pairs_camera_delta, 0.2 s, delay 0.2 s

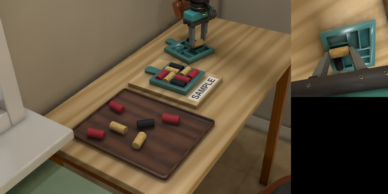R 194 -213 1487, 3 82 57, -78 38 -50, 48. Camera 729, -4 -82 -57

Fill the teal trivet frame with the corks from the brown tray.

position x=+0 y=+13 z=+8 rotation rx=-0.1 ry=+0.4 rz=+0.2 grip=+15
